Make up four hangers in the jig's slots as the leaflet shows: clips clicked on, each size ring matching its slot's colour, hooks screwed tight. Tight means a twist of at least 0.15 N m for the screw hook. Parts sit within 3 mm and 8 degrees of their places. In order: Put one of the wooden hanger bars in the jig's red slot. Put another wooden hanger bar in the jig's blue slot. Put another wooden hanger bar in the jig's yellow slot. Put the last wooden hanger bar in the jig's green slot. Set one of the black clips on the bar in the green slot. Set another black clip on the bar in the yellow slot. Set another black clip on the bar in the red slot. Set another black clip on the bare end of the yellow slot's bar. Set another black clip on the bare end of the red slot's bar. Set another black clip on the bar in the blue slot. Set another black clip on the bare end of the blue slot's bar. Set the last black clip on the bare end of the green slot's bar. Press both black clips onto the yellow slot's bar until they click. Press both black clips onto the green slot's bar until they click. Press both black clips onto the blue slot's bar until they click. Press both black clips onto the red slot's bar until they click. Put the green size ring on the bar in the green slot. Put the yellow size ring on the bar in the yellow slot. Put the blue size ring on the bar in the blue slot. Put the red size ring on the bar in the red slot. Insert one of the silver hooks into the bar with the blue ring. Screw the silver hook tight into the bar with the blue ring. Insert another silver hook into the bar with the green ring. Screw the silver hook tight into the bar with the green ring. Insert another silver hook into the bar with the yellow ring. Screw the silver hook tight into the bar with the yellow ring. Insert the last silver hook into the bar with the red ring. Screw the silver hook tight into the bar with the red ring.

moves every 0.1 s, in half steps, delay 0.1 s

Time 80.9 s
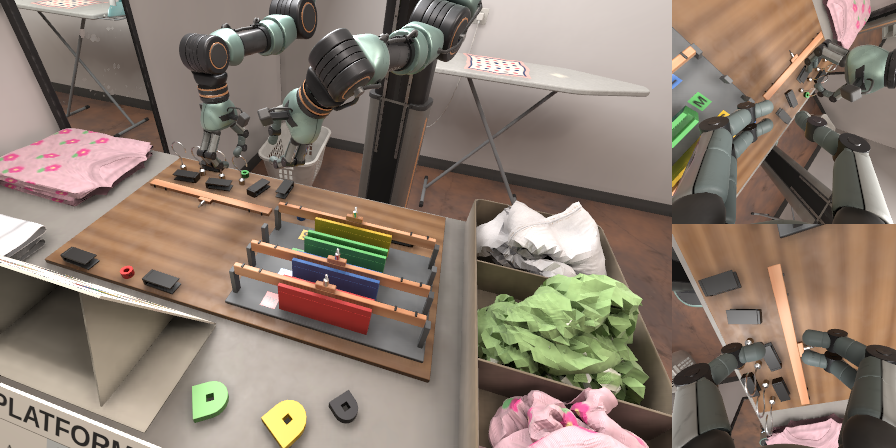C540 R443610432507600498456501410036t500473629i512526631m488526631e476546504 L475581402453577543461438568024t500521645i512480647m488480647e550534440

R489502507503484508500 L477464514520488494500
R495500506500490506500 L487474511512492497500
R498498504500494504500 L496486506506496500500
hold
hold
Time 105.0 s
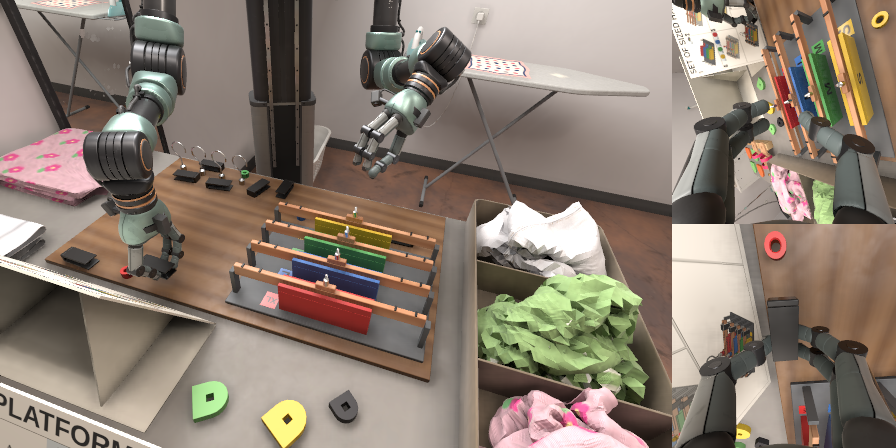C540 R426625363500600500533500594018t500483644i512518646m488517646e412562441 L520583390448571452552571548032t500525645i512476647m488476647e533570491

R544426500507532489500
R568442503515550485500
R589460505523566482500
R605474508527576482500
R613480511533580483500
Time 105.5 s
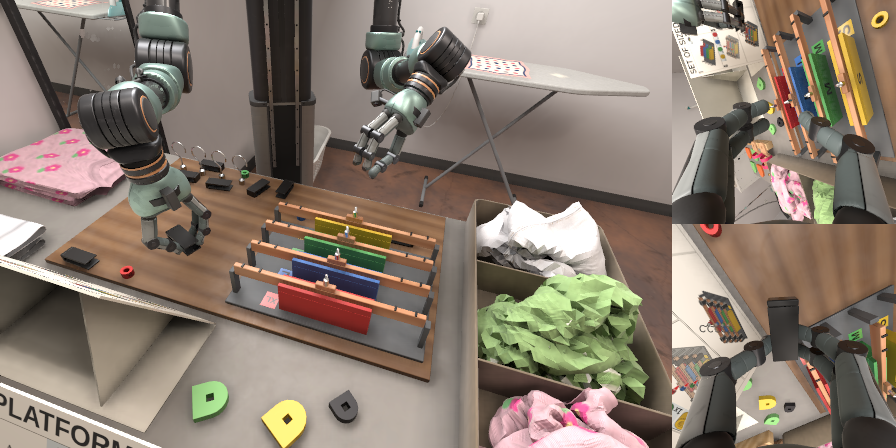C540 R443610363515598510570483570018t500483644i512518646m488517646e417560436 L520583390448571452552571548032t500525645i512476647m488476647e533570491

R611480513537576487500
R614476515541576489500
R612472519544574492500
R608468523546570498500
R607464528548564502500
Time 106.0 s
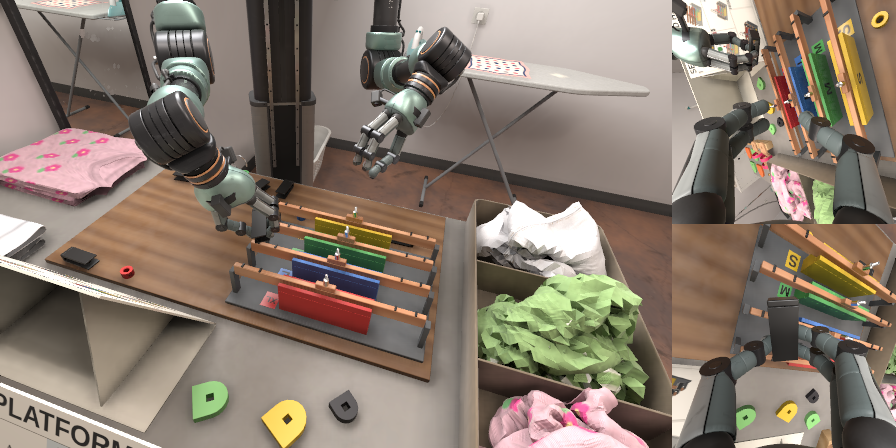C540 R475603367537589527593463497018t500483644i512518646m488517646e431553429 L520583390448571452552571548032t500525645i512476647m488476647e533570491

R603460530551560506500
R597458532553558508500
R585460533549550510500
R573468532545542510500
R552488524533530509500
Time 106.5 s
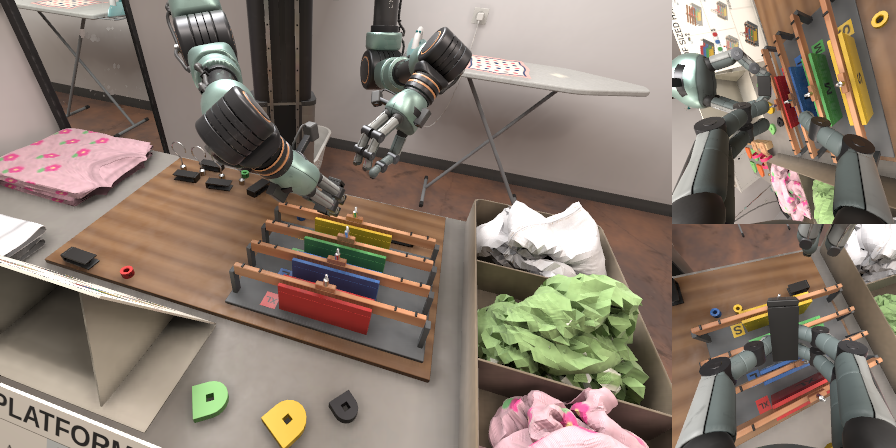C540 R502593376549576543577486438018t500483644i512518646m488517646e443544425 L520583390448570452551571548032t500525645i512476647m488476647e533570491

R536506519523520508500
R519518513514510505500
R504520506
R496512502500502500500
hold
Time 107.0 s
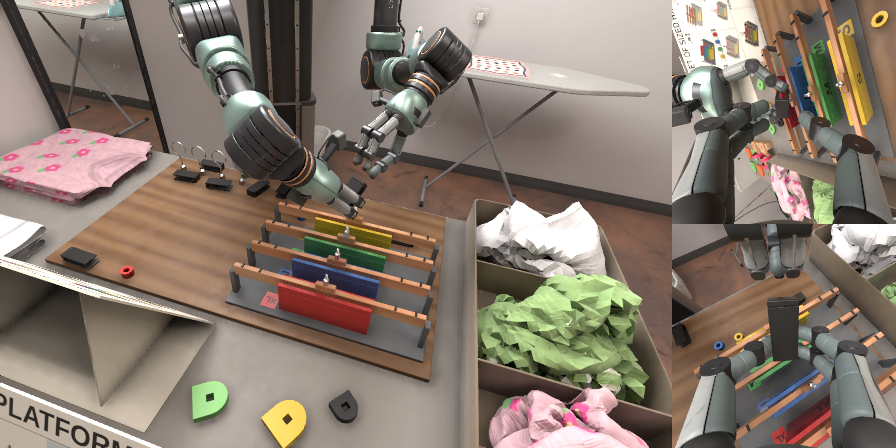C540 R509596379551571549568501427018t500483644i512518646m488517646e447540422 L520583390448570452551571548032t500525645i512476647m488476647e533570491

hold
hold
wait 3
R496498502
L498498502
hold
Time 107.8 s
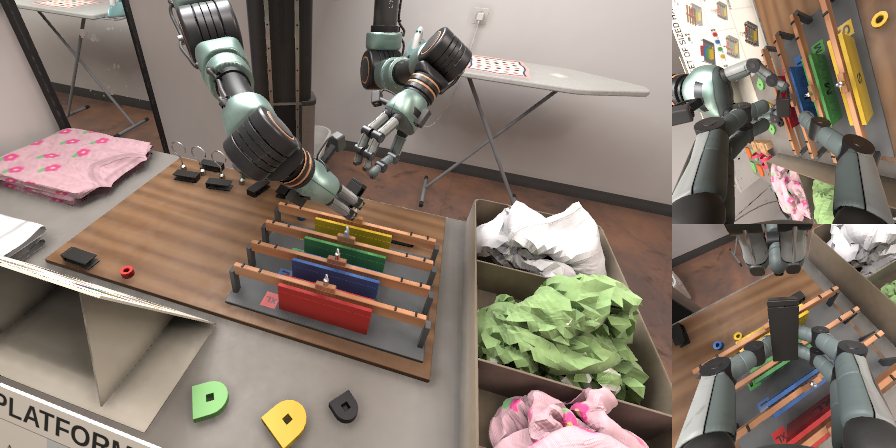C540 R509596379551571548568501427018t500483644i512518646m488517646e447540422 L520583390448570452551571548032t500525645i512476647m488476647e533570491

hold
L493506493504498502500
L489516483506498502500
L482522479504498502500
L478524482t500497501i500504500m500504500
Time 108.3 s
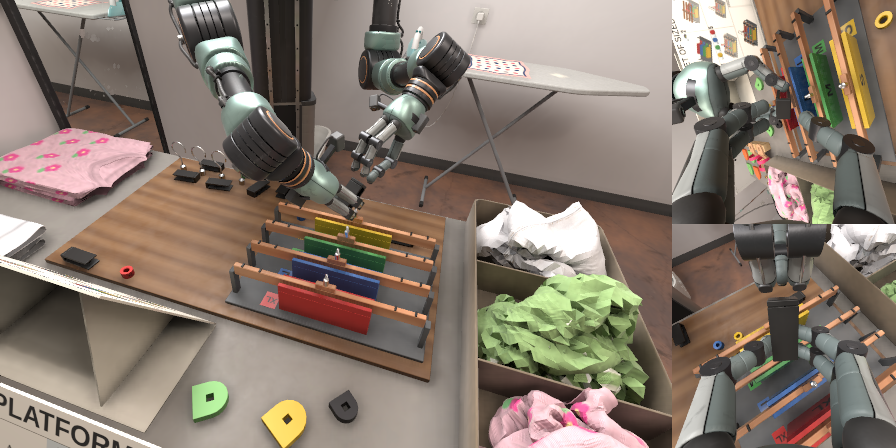C540 R509596379551571548568501427018t500483644i512518646m488517646e447540422 L518586387448571453550570551032t500525645i512476647m488476647e530569488

L483520487t500496501i500505500m500505500
L487512493t500496500i500505500m500505500
L494506496t500494500i500505500m500505500
Lt500494500i500505500m500505500
Lt500495500i500505500m500505500
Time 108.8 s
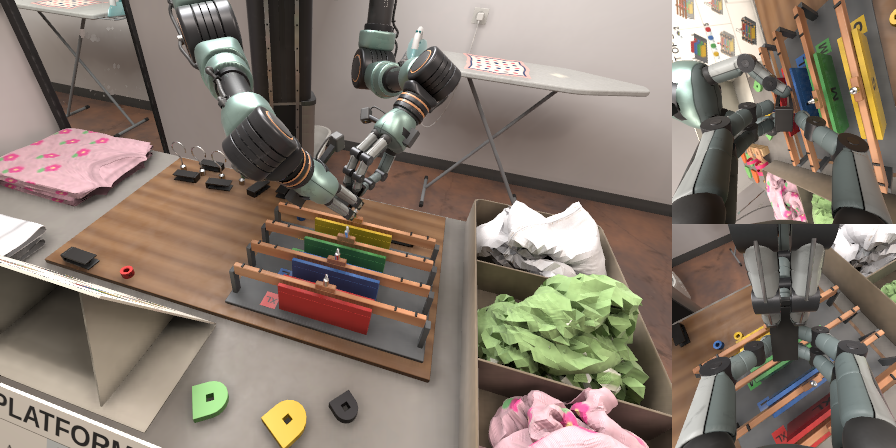C540 R509596379551571548568501427018t500483644i512518646m488517646e447540422 L516590384448571453550570551020t500519646i512482647m488482647e527569487

Lt500494500i500505500m500505500
Lt500498499i500501499m500501499
Lt500489496i500508497m500507497
Rt500515494i500487495m500486495 Lt500481491i500515494m500514494
Rt500505499i500495499m500495499 Lt500475487i500519492m500519492
Rt500499500i500501500m500501500
Rt500498500i500502500m500502500 Li500519492m500519492
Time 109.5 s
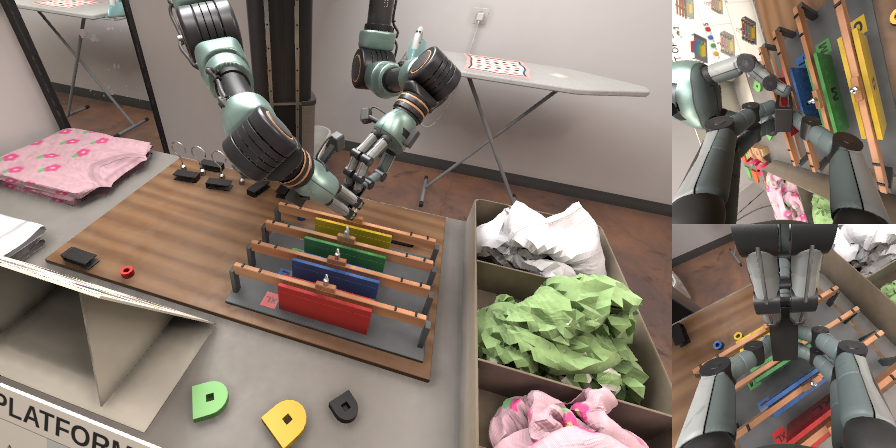C540 R509596379551571548568501427019t500482644i512518646m488518646e447540422 L516590384448571453550570551013t500515645i512485647m488485646e527569487

Rt500497500i500503500m500503500
Rt500497500i500504500m500504500
Rt500494500i500506500m500506500
Rt500495501
Ri500503501
hold
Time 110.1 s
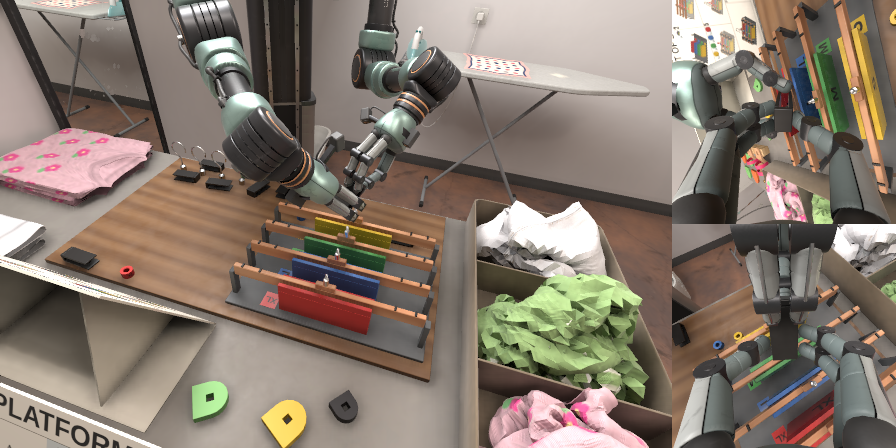C540 R509596379551571548568501427033t500475645i512525646m488525646e447540422 L516590384448571453550570551013t500515645i512485647m488485646e527569487

R498496502t500499500
R492488497
R481476489t500496500i500503500m500503500
R468464478498498498500 L498492502
R457462469496498496500 L498484502502500500500
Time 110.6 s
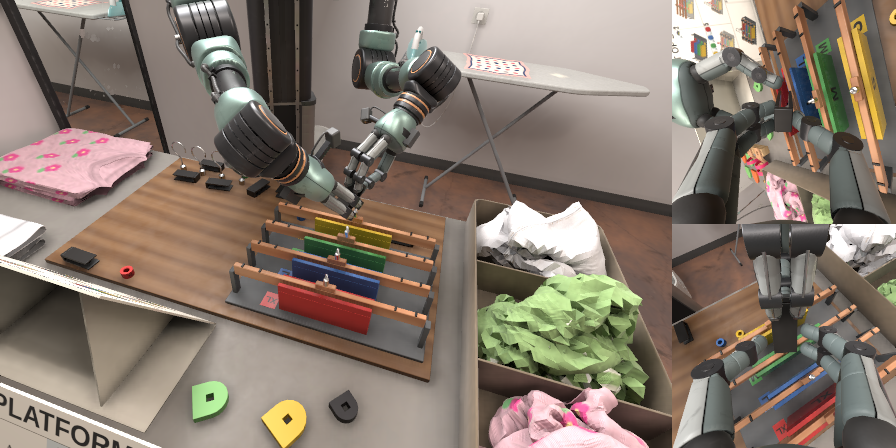C540 R505592376551571548569500427040t500471645i512528647m488528646e445539421 L516589384448571453550570551013t500515645i512485647m488485646e527569486

R441476463490496495500 L504480496504498498500
R427496466483490493500 L509482489508496495500
R413520469477484490500 L513492487512494495500
R406538474471482488500 L517504483515490493500
R402548482467480491500 L524516478519488490500
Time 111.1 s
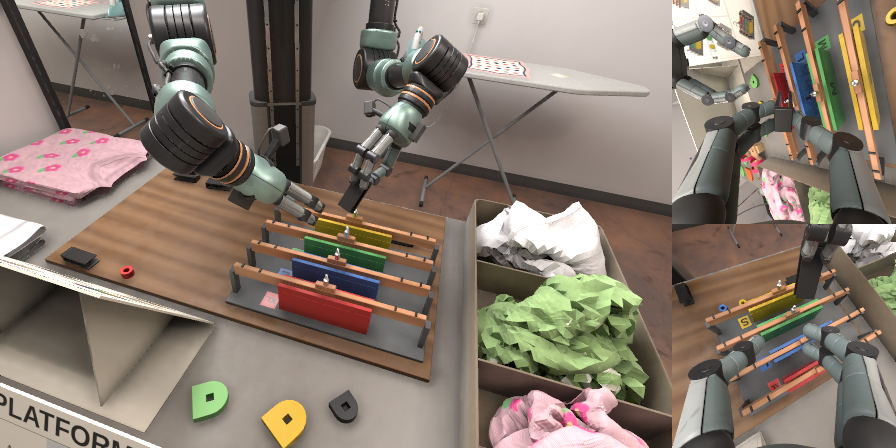C540 R487593367552574542574485435042t500470645i512529647m488529646e436541419 L518587382452576457550564558013t500515645i512485647m488485646e528568482

R403550488465476493500 L530522475521486488500
R401552492465474495500 L538526475525484486500
R401548496468472497500 L540528475529482484500
R396546498466470499500 L546528474530478479500
R396542502466468501500 L546522476528478480500
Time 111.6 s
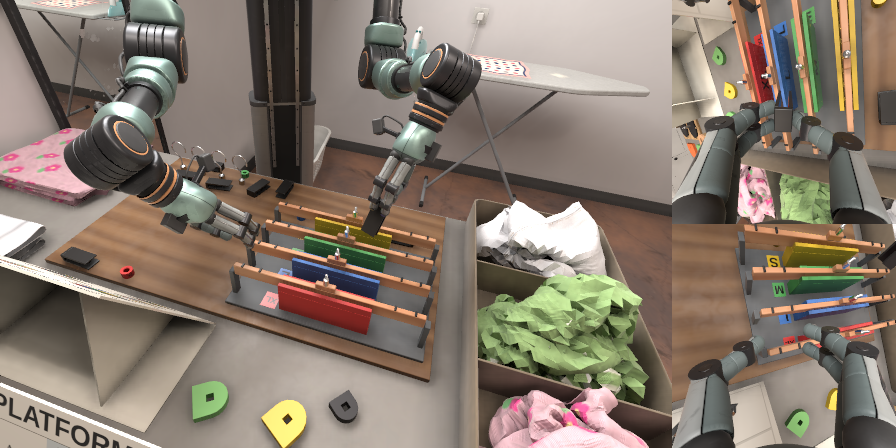C540 R460607363549583529585463463042t500470645i512529647m488529646e420550424 L528595375468590471546542578013t500515645i512485647m488485646e530563469

R396538508466466503500 L545514482526480480500
R396532510468462505500 L543508486524480478500
R397528512468460507500 L539502491520482480500
R393526515469456509500 L535500491519484482500
R393520521471452510500 L530504496515486485500
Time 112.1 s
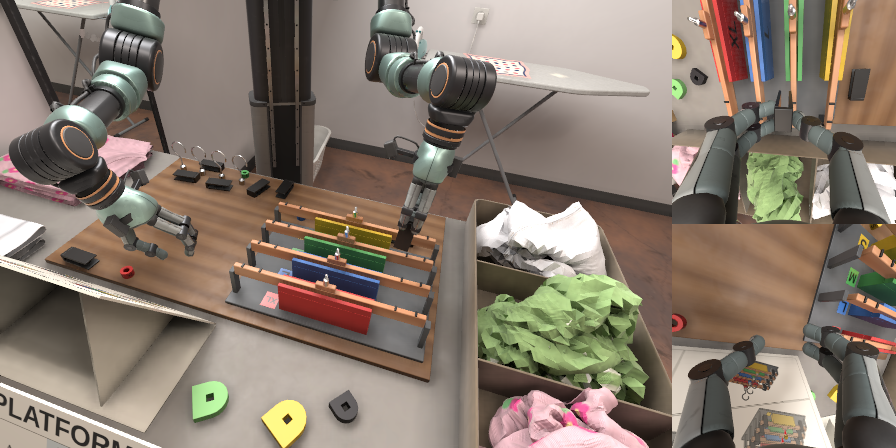C540 R431617364537591517592461506042t500470645i512529647m488529646e404557433 L540598370489599489536514592013t500515645i512485647m488485646e532554455

R389516523471448512500 L524506498513490487500t500478489i500520491m500520491
R394510525473446514500 L516510501507494489500
R394504527475440516500 L510514501504496494500
R396498528477434518500 L504514502
R400494528480432520500 L504508502
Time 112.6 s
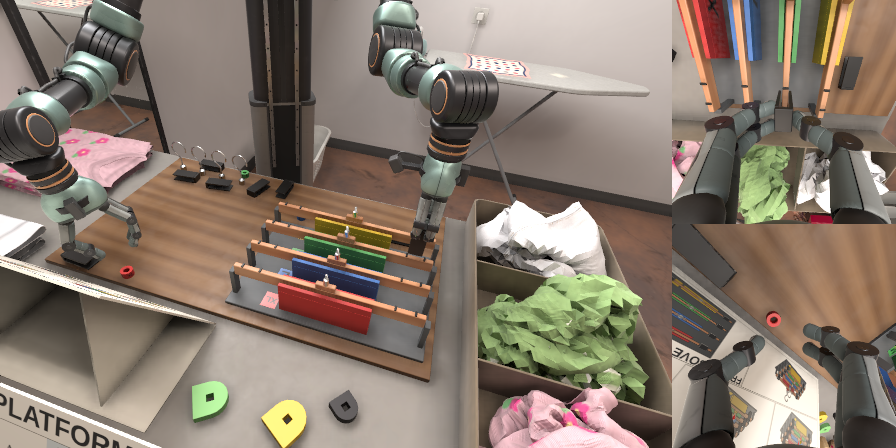C540 R400621370519598507577481561042t500470645i512529647m488529646e386558444 L545602369499600498529503596013t500515645i512485646m488485646e533549450

R414492527484436519500 L502504504
R430492524487442517500
R451506518493456513500
R469522515497470510500
R485526509498484506500
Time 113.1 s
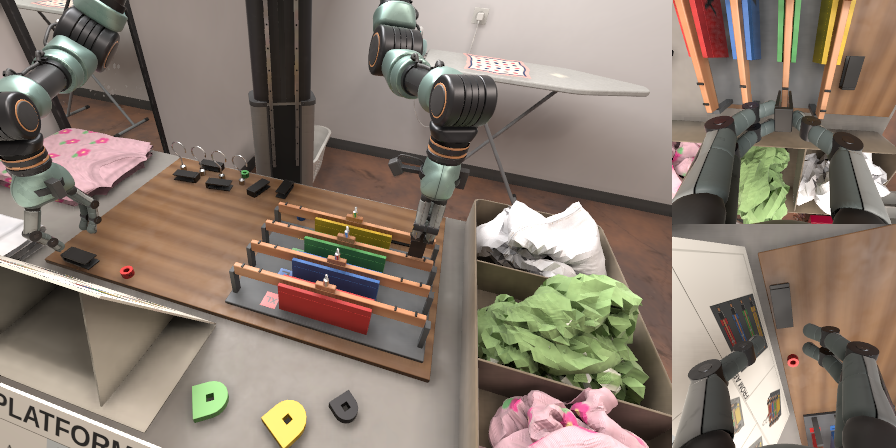C540 R379622375501600501536499593042t500470645i512529647m488529646e372555454 L545603369499600497529503596013t500515645i512485646m488485646e534549450

R496522504498494502500
hold
R502502504
hold
hold
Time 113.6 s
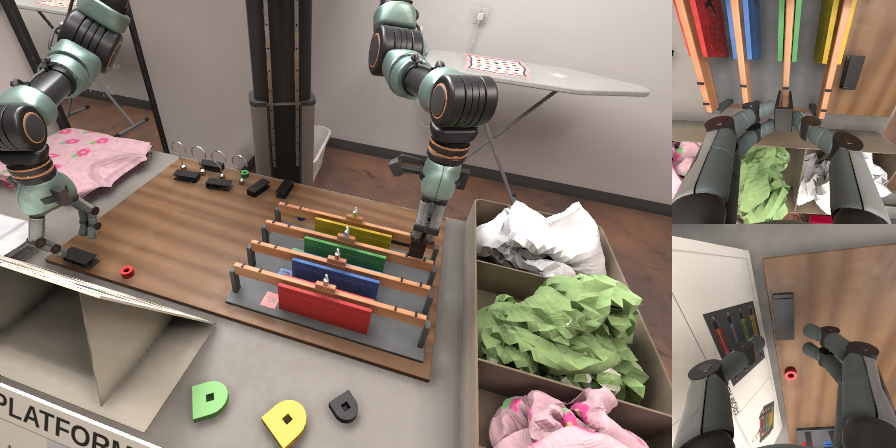C540 R379626376500600500533500594042t500470645i512529647m488529646e373555455 L546603369499600497529503596013t500515645i512485646m488485646e534549450

hold
hold
R502496502
R504496500
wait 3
L502502504
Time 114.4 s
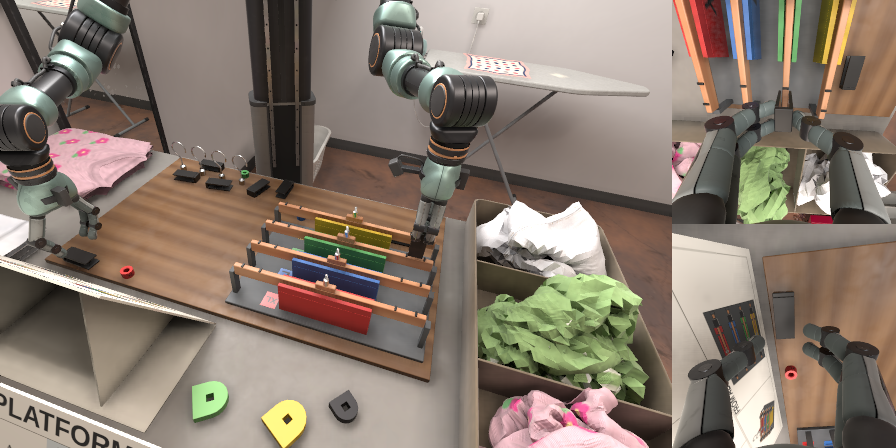C540 R379626375500600500533500594042t500470645i512529647m488529646e373556455 L546603369499600497529503596013t500515645i512485646m488485646e534549450

L504506504
L504506504500502498500
L502504502
L500508502
L502512504
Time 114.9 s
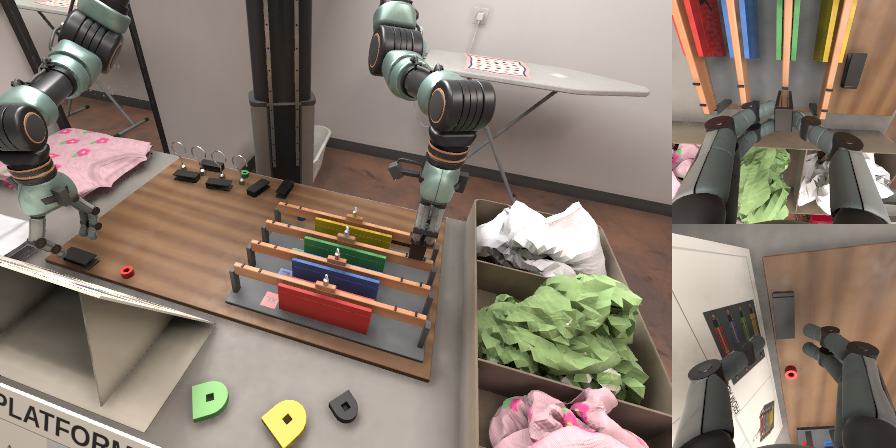C540 R379626375500600500533500594042t500470645i512529647m488529646e373556455 L546605369500600497530503595013t500515645i512485646m488485646e533549450

L502518504
L502524504
L502532504
L502540502
L500540502
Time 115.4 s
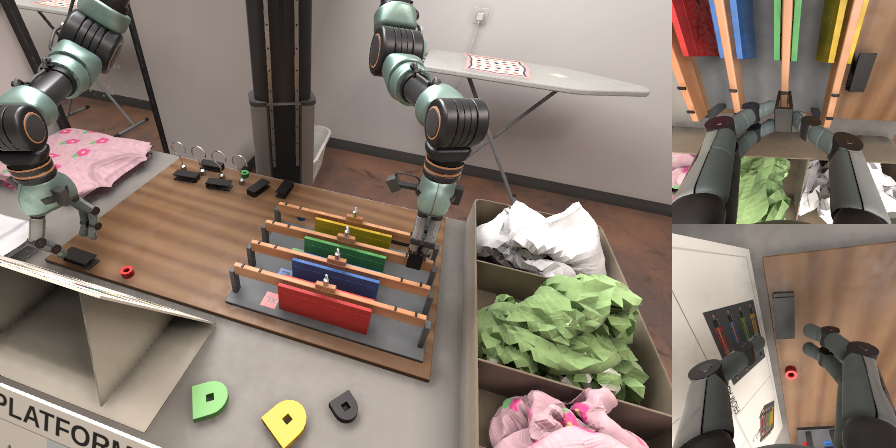C540 R379626375500600500533500594042t500470645i512529647m488529646e373556455 L546613369500600498530502595013t500515645i512485646m488485646e534549450

L500532504
L502522504
L502514504
hold
L500502502
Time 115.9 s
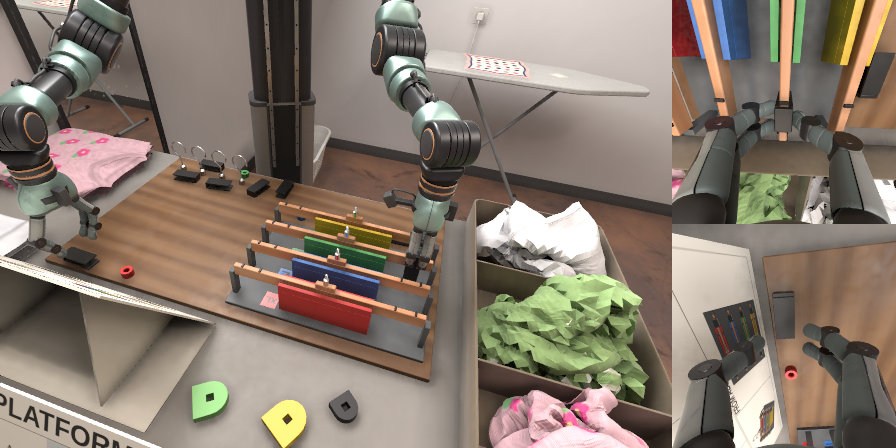C540 R379626375500600500533500594042t500470645i512529647m488529646e373556455 L546619369500600497530503595013t500515645i512485646m488485646e535549449

hold
hold
hold
R500506504 Lt500489495i500511496m500510496
R500516504 Lt500499500i500501500m500501500
R500524506500498500500 Lt500501500i500498500m500499500
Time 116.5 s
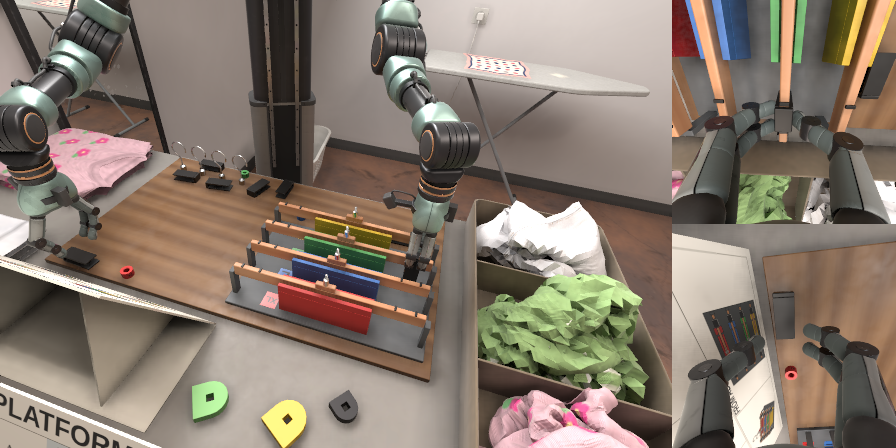C540 R379627376500600500533500594042t500470645i512529647m488529646e374556455 L546620369500600497530503595014t500516645i512485647m488485646e535548449

R502530504 L502496504t500502500i500497500m500497500
R502530504 L502490504t500503500i500496500m500496500
R502526504t500504500i500495500m500496500 L502480504t500505500i500496500m500495500
R502520502t500511500i500487500m500488500 L500468504
R500514502t500511500 L500456504m500498500
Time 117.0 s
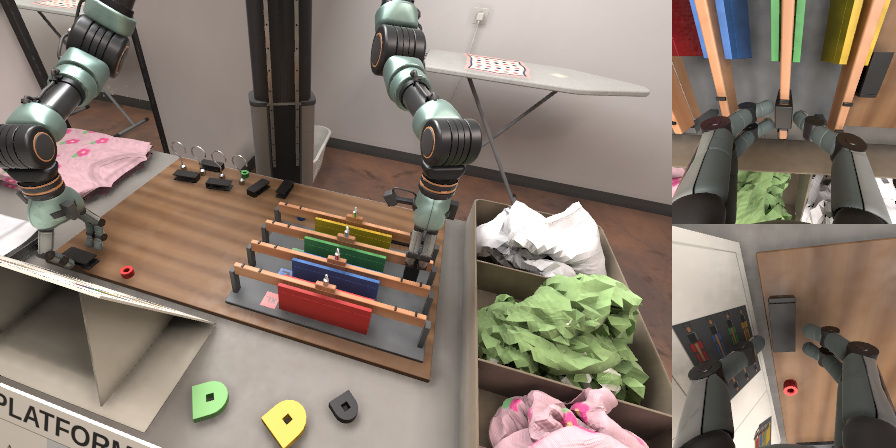C540 R379635376500600500532500595038t500472645i512527647m488527646e378558454 L546617369500600497530503595024t500521646i512480647m488480647e534549450

R500510502t500512500i500489500m500488500 L502444502
R500508502t500501500i500498499m500499500 L502436502
Rt500509497i500492497m500494498 L500448502
Rt500517492i500486494m500488494 L500466502
Rt500523489i500482493m500483493 L500482502
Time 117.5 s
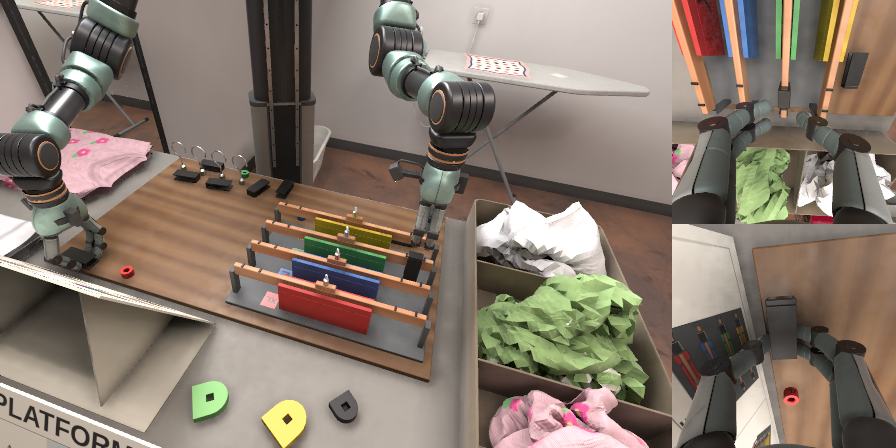C540 R379638376500600500532500595020t500480645i512518647m488518647e379558453 L546603369500600497530503595027t500522646i512479647m488479647e534549450

Rt500521490
Rt500522490i500481492m500482493
L502498504
R502496504 L500498504t500503500i500497500m500497500
R502486504 L496498502498502504500
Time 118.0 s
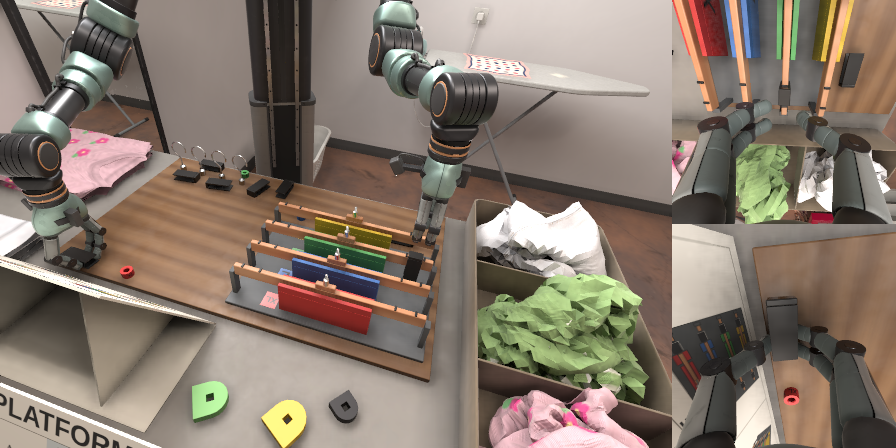C540 R379638376500600500532500595018t500482644i512517646m488517646e379558453 L546602369500600497530503595027t500523646i512479647m488479647e533549450

R500470502 L492498503498508506500t500502500i500498500
R500452500500502500500 L488496501497512508500
R504440500500504500500 L482496501495516512500
R518440499502514496500 L478494502493520517500
R534446495501526492500 L472492500493524519500
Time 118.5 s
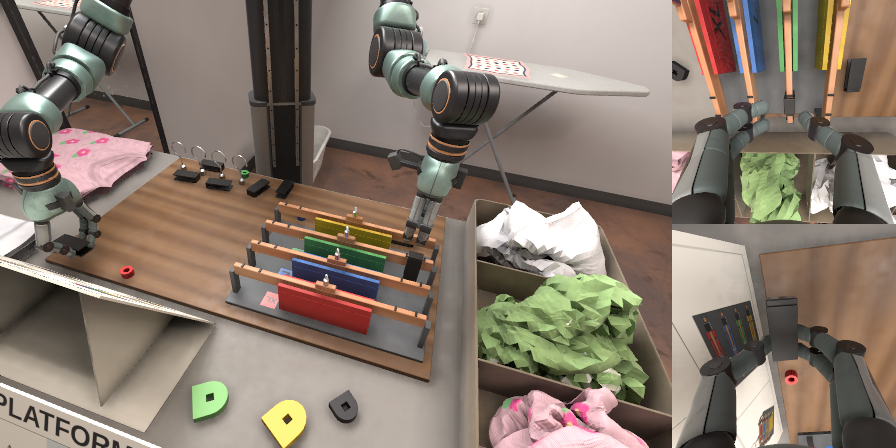C540 R380627375501600500535500594018t500482644i512517646m488517646e375556454 L542602369491599495540508592032t500525646i512476647m488476647e534550450

R557462491503544488500 L466488501490530521500
R577478488507560483500 L464486501488534523500
R597490482508570479500 L462482501484536525500
R605496480512574477500 L462478499482534526500
R613496481516578477500 L462476501480534524500
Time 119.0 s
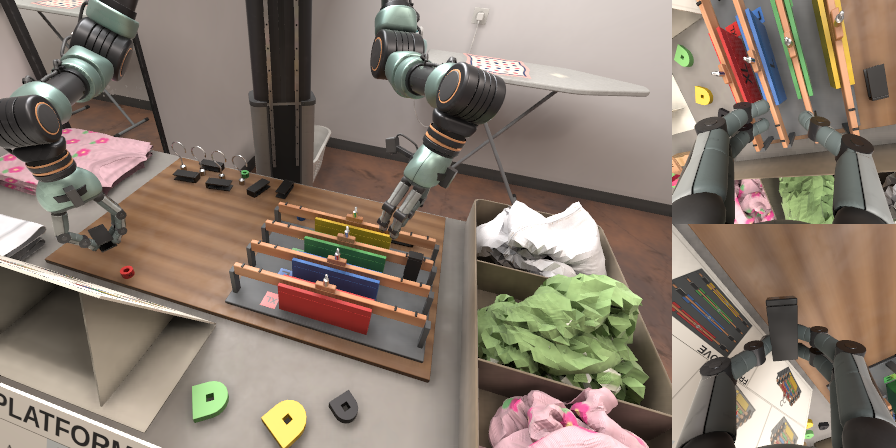C540 R403620371518598501580484558018t500482644i512517646m488517646e383559450 L530597368466593489563531571032t500525646i512476647m488476647e535552453

R611490483518574478500 L462474503480534524500
R609486483522570480500 L462472505480534524500
R609482483524566480500 L466468505478532522500
R609478485526564480500 L470468506478530520500
R609472489529562482500 L474470506477526518500
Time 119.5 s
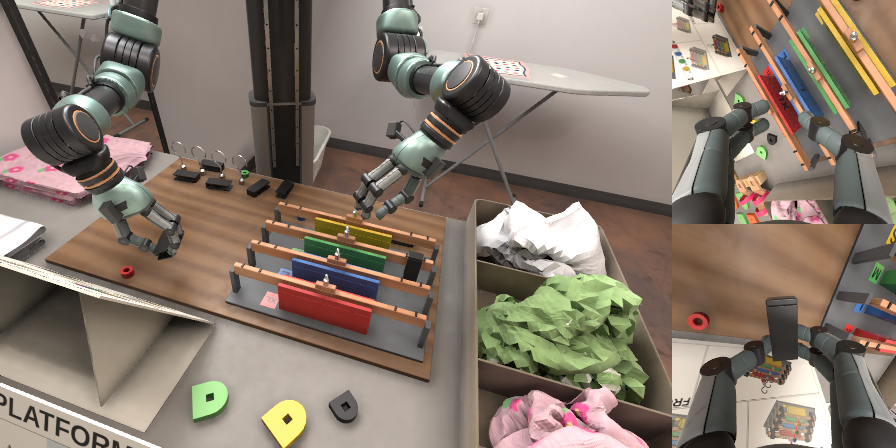C540 R431617366537593503593463499018t500482644i512517646m488517646e397562444 L520590368446583485571555544032t500525646i512476647m488476647e537553454

R606470491531558483500 L478474506481522516500
R606466491533556483500 L480478506485518513500
R604462494535552485500 L484482505487514511500
R604458496537550487500 L488484505489512509500
R604454500537548487500 L492486505493508507500
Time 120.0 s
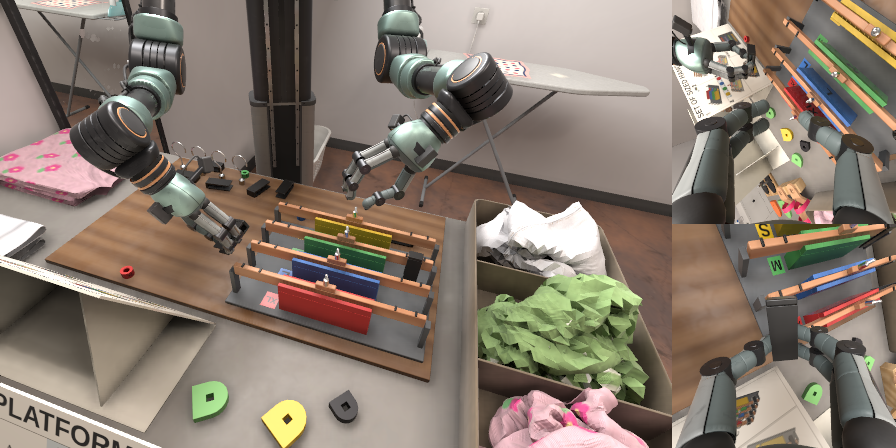C540 R460608364553585508571461441018t500482644i512517646m488517646e413561438 L515584369433573484570569521032t500525646i512476647m488476647e538554456

R598454502537546489500 L496490504494506504500
R599450506539544489500
R595448506539540491500
R581456510536534493500
R569466508532528493500
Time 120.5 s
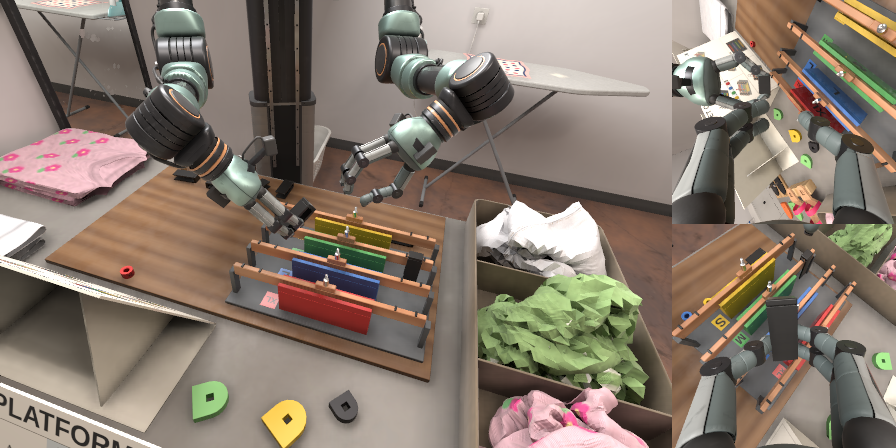C540 R488595364564575513537484409018t500482644i512517646m488517646e429557434 L514583369431570484569571516032t500525646i512476647m488476647e538554456

R553486508526520494500
R539502507518514497500
R521514506510508499500
R504518504
R498512504
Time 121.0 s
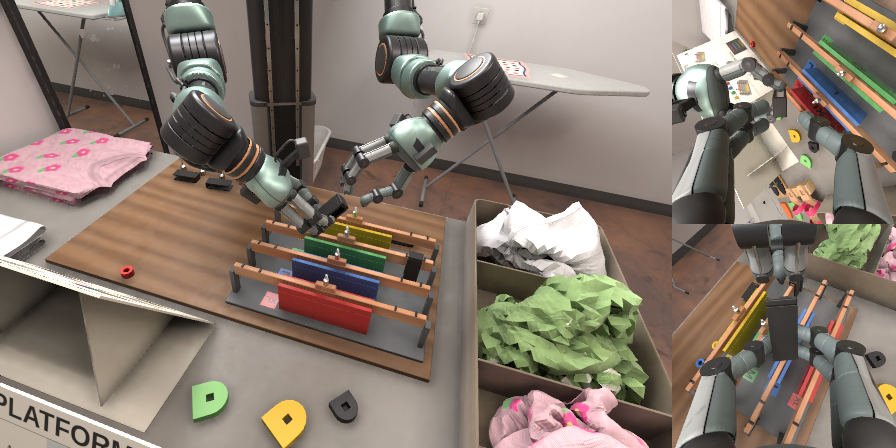C540 R499596366568571517523501403018t500482644i512517646m488517646e436554433 L514583369431570484568571516032t500525646i512476647m488476647e538554456

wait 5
R498498502
hold
R498498502
hold
hold
L498496502
R500488502e500488496 L498486502e500488498
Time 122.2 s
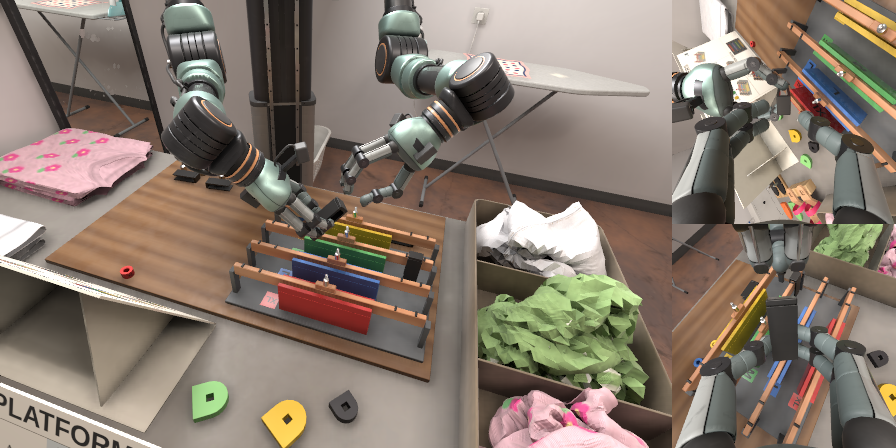C540 R499596366568571517523500403018t500482644i512517646m488517646e435554433 L514583369431570484568571516032t500525646i512476647m488476647e538554456

R498470502e500470496 L498472504e500472498
R498456502e500458496 L498458504e502458498
R498452504e500456496 L498452504e502454496
R500456504e500458496 L498454502e502456496
R500466504e500458496 L500466502e502460498
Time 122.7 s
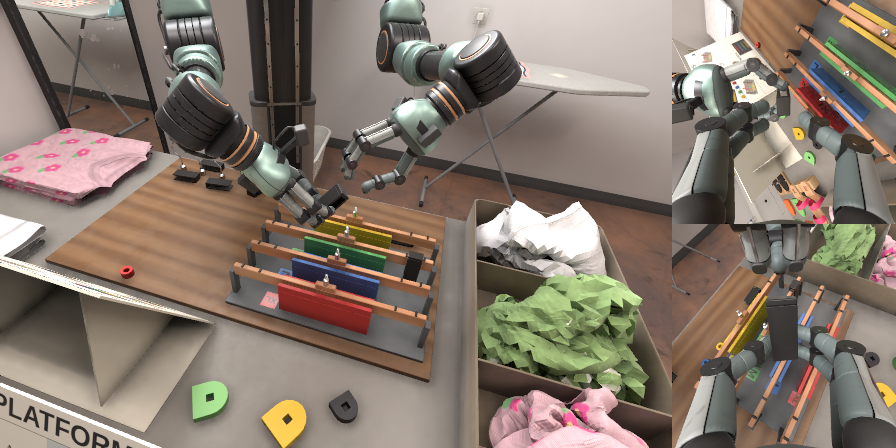C540 R498587366569571516523500403018t500482644i512517646m488517646e435545433 L514573369431570484569571516032t500525646i512476647m488476647e538545456

R500482502e500472496 L500482502e502472498
hold
R498498502
hold
hold
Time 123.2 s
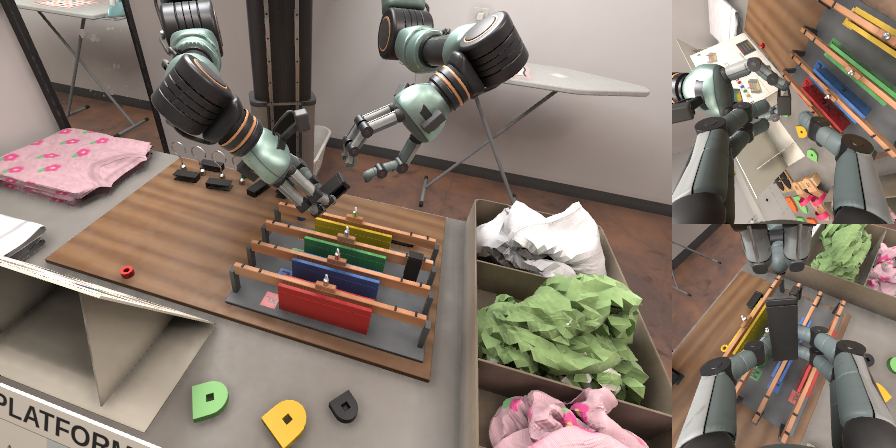C540 R499584366568571517523500403018t500482644i512517646m488517646e435542433 L514571369431570484568571517032t500525646i512476647m488476647e538542456

L490506499502496500500
L480516496504492500500
L474522496504494498500
L474524496t500495500i500505500m500505500
L478520496500498500500i500506500
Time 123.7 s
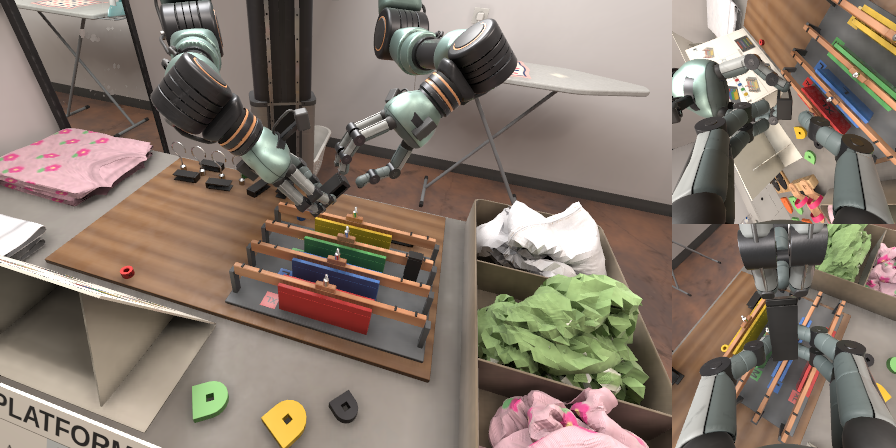C540 R499584366568571517523500403018t500482644i512517646m488517646e435542433 L510575368432571483568570521032t500525646i512476647m488476647e534542456

L484512497t500495500i500506500m500506500
L494504500t500495500i500506500m500506500
Lt500495500i500506500m500506500
L500498504t500495500i500506500m500506500
Lt500500499i500501500m500506500
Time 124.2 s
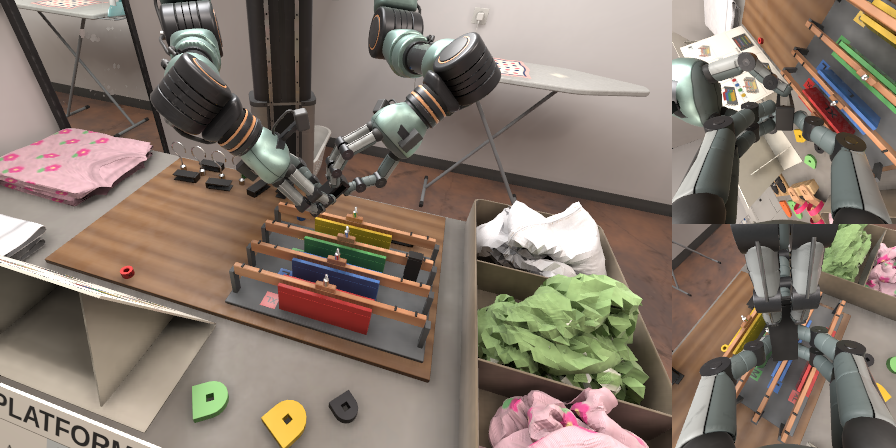C540 R498584366568571517523500403018t500482644i512517646m488517646e435542433 L507577367432571483568570521017t500518646i512484647m488484647e533542456

Lt500494498i500505498m500504498
Lt500484493i500512495m500511495
Rt500516494i500485495m500486495 Lt500476489i500518492m500516492
Rt500505498i500495498m500495498 Lt500475487i500519491m500518491
Rt500499500i500501500m500501500 Lt500476488i500520491m500519492
Rt500498500i500502500m500502500
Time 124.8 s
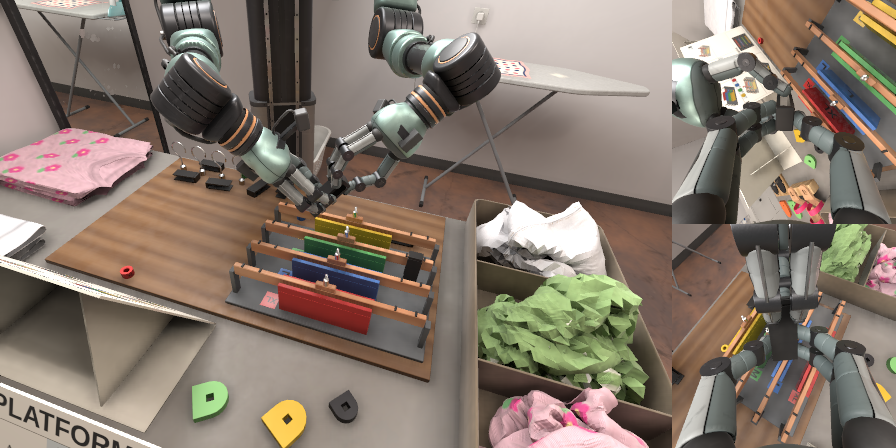C540 R499584366568571517523500403018t500482645i512517646m488517646e435542433 L507577367432571483568570521013t500516645i512486647m488486646e533542456

R498498502500502500500t500497500i500503500m500503500
Rt500496500i500504500m500504500
Rt500494500i500507500m500507500
Rm500505500
hold
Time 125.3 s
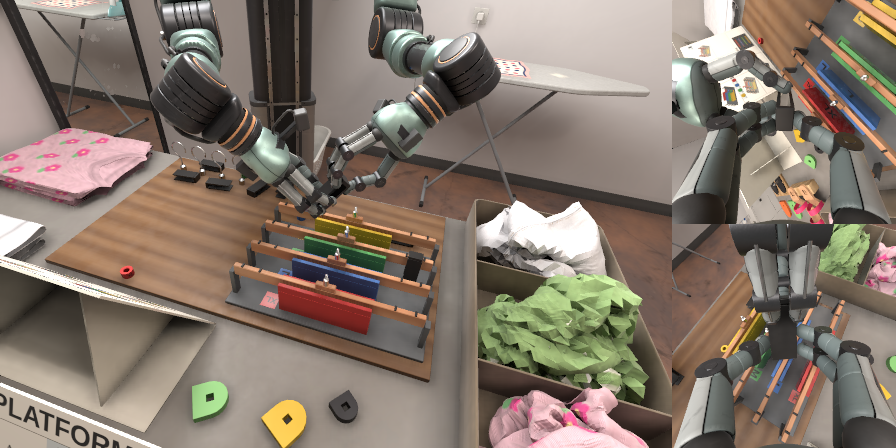C540 R498584366569571516522500403031t500475645i512523646m488524646e435542433 L507577367432571483568570521013t500516645i512486647m488486646e533542456

Rt500499501
hold
R494492502
R490486501 L500500504
R484480497 L508506505506494496500
R478476498 L521516510513486489500
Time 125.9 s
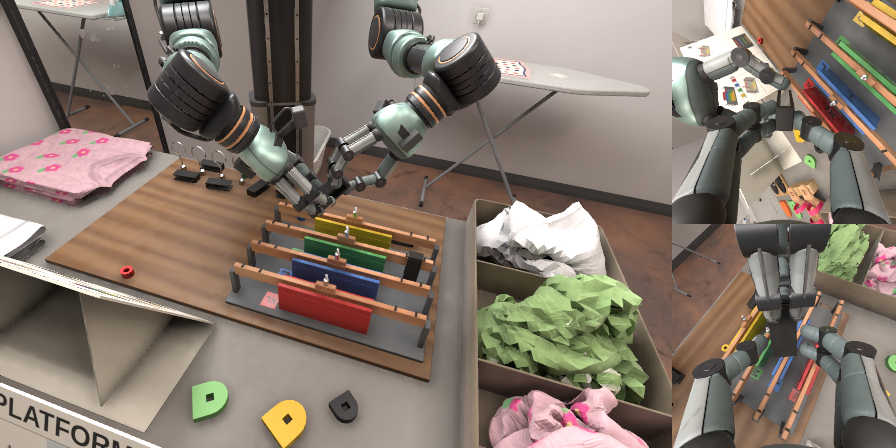C540 R497583366569571516522500403035t500473646i512526646m488525646e435542433 L507578367432571483568570521013t500516645i512486647m488486646e533542456

R480472498 L537530517521478482500
R486472499 L554542524528468476500
R498472502 L573546530534456469500
R510476505 L585546535535448463500
R521480508 L589542539533444461500
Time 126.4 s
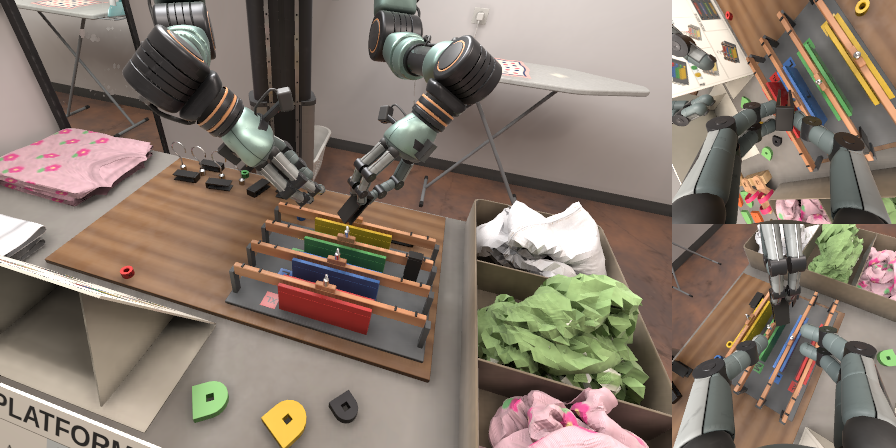C540 R494576364569571516522500403035t500473646i512526646m488525646e432542432 L520587372451586485570549553013t500516645i512486647m488486646e534544459

R523484508 L591536539531442461500
R517488507 L585526539525444462500
R510492505 L575518536517452466500
L559520529512460473500
L538524521509472481500
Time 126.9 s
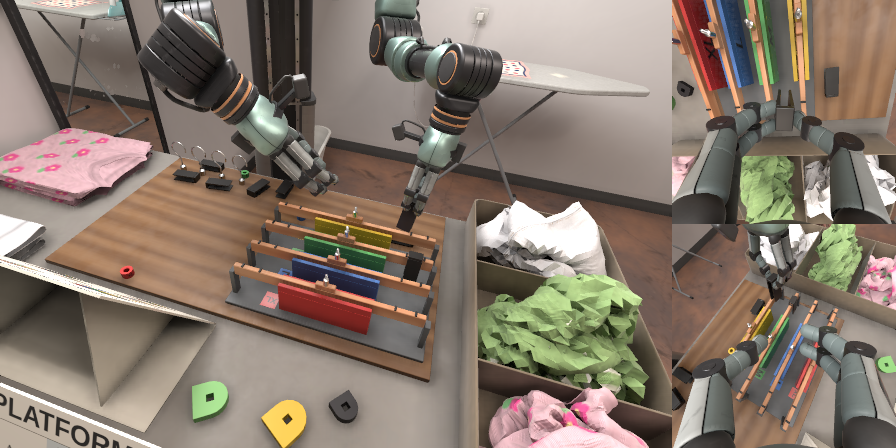C540 R498573366569571516522500403035t500473646i512526646m488525646e436541433 L545597382489599494541510591013t500516645i512486647m488486647e535547464

L521524512505486488500
L506518505502496496500
L500512504
hold
hold
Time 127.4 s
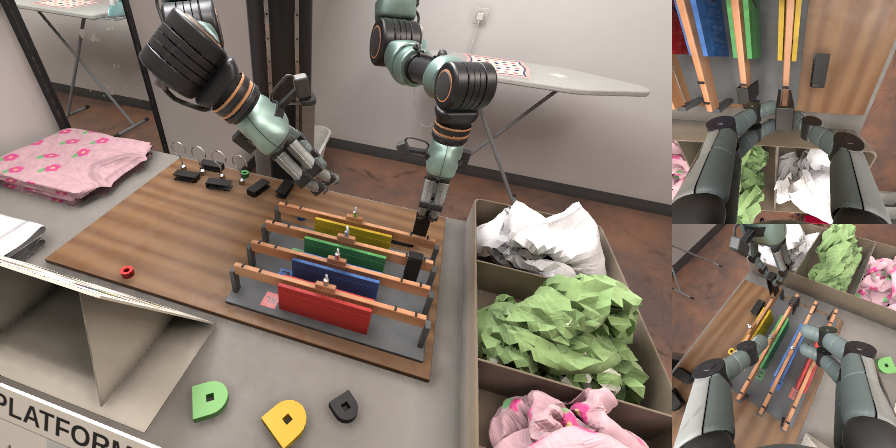C540 R499573366569571516522500403035t500473646i512526646m488525646e436541433 L551603385499600497529503596013t500516645i512486647m488486647e535548465

hold
hold
hold
L496496500
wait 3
L502502504502496498500
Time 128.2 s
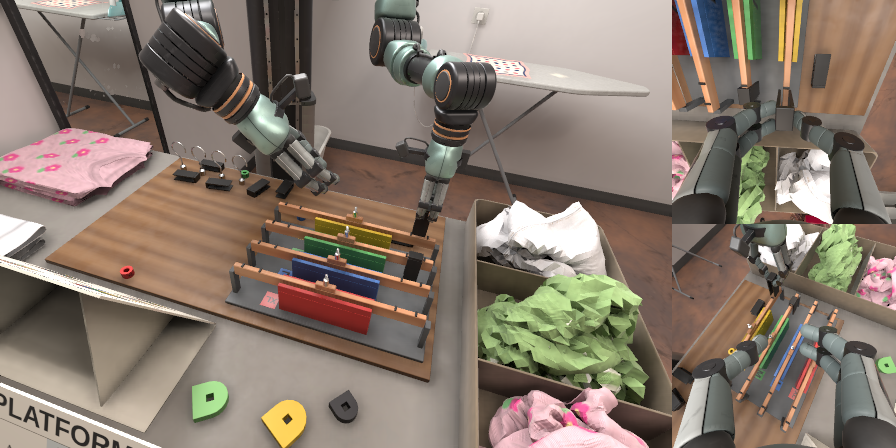C540 R499573366569571516522500403035t500473646i512526646m488525646e436541433 L550603385499600497529503596013t500516645i512486647m488486647e535548465

L504506504504494496500
L502506504
L500504502
L500508502
L500512502
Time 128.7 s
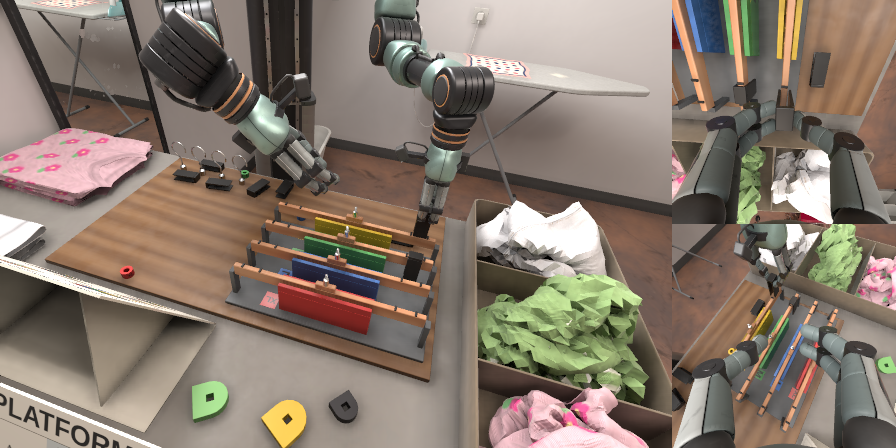C540 R499573366569571516522500403035t500473646i512526646m488525646e436541433 L551605385501600499527501596013t500516645i512486647m488486647e535548464

L498520504
L498524504
L500532502
L500538502
L500540502
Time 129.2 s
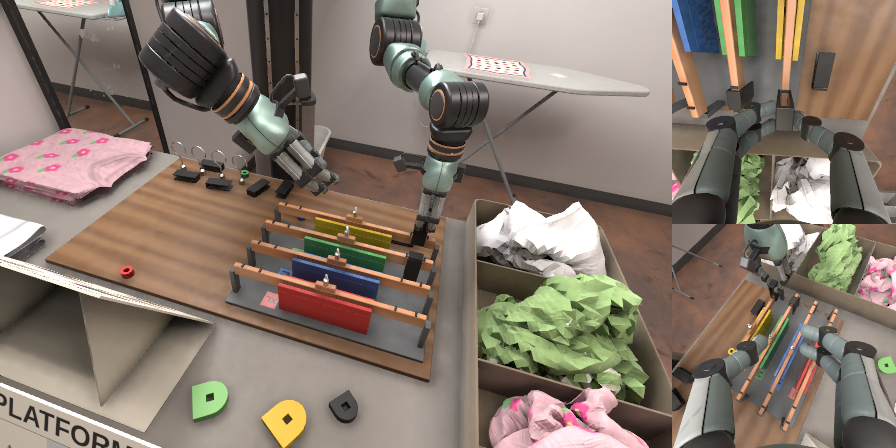C540 R498573366569571516522500403035t500473646i512526646m488525646e436541433 L551611385501600499527501596013t500516645i512486647m488486647e535547464

L500534504
L500524504
L498514504
L498506504
hold
